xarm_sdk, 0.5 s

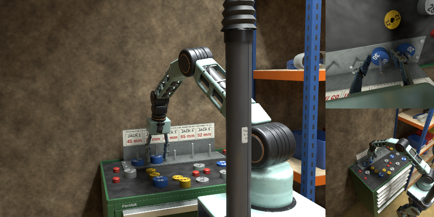R 677 148 40, 21 3 -98, -12 99 1, 70. Base. Camera -647 432 440, 96 -23 -13, -24 -97 -3
arm.set_servo_cartesian([677.0, 148.1, 40.3, 179.5, 12.0, -173.4])
arm.set_gripper_position(431)
base.move(0.0, 0.0, 0.0)

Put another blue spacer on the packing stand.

arm.set_servo_cartesian([675.8, 146.7, 64.3, 179.5, 12.0, -173.4])
base.move(-0.2, 0.0, 0.0)
